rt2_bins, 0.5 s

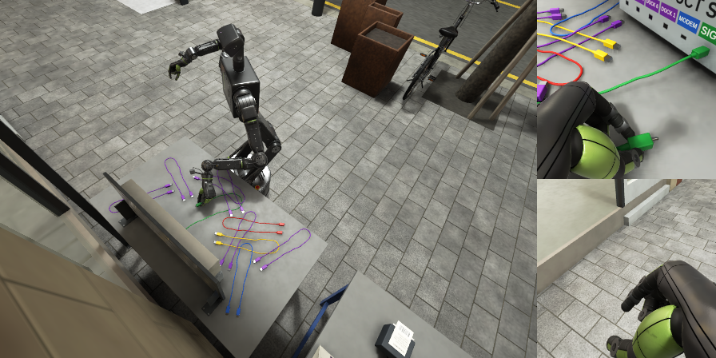R 396 -449 184, 40 46 -79, 75 -67 -1, 18, tips 15 23 125, 15 69 125, 6 44 74, -10 40 66, -21 39 60. L 409 551 32, 56 19 -81, 31 -95 0, 4, tips 16 -33 124, 16 -59 125, 6 -45 63, -10 -41 56, -22 -41 51. Base. Camera 359 1301 1310, -25 -51 -82, -94 33 8

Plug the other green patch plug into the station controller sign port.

0 128 128 128 128 128 128 207 128 128 128 128 128 128 128 128 128 128 128 128 128 128 128 128 128 150 128 128 128 255 128 128 128 128 128 128 128 128 128 128 127 128 128 128 128 128 128 128
